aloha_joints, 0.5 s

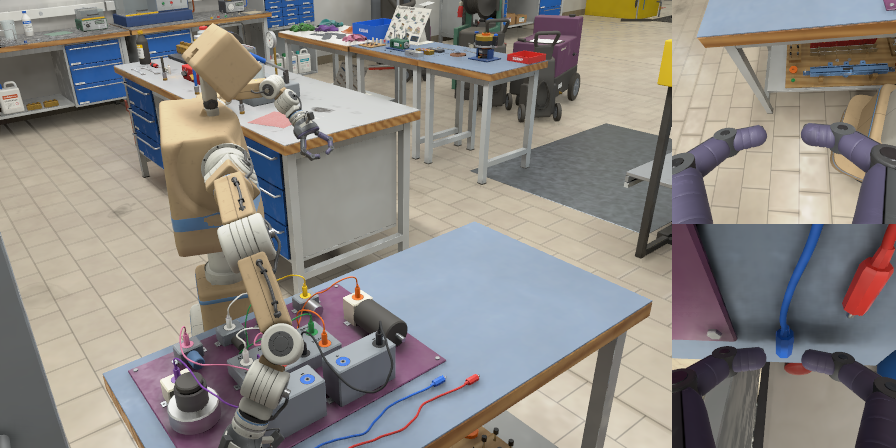R joints 41 94 -116 51 -45 20 132, -103 -800 11, -47 -17 -87, 34 -94 0, 27, tips 0 -22 130, 0 21 130. L joints 74 86 -68 118 -51 21 152, 385 316 205, 37 -63 -68, -91 -41 -11, 26, tips 0 22 130, 0 -21 131. Torso joints 495. Base. Camera -62 -1575 906, 22 87 -44, 96 -26 -4
[1.299, 1.501, -1.186, 2.054, -0.897, 0.375, 2.658, 0.21, 0.000, 0.022, 0.130, 0.000, -0.021, 0.131, 0.717, 1.637, -2.021, 0.895, -0.782, 0.353, 2.311, 0.21, 0.000, -0.022, 0.130, 0.000, 0.021, 0.130, 0.495, 0.000, 0.000, 0.000]

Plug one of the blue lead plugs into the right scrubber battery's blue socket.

[1.299, 1.501, -1.186, 2.055, -0.897, 0.374, 2.659, 0.21, 0.000, 0.022, 0.130, 0.000, -0.022, 0.131, 0.665, 1.569, -2.103, 0.852, -0.663, 0.415, 2.410, 0.21, 0.000, -0.022, 0.130, 0.000, 0.022, 0.131, 0.495, 0.000, 0.000, 0.000]
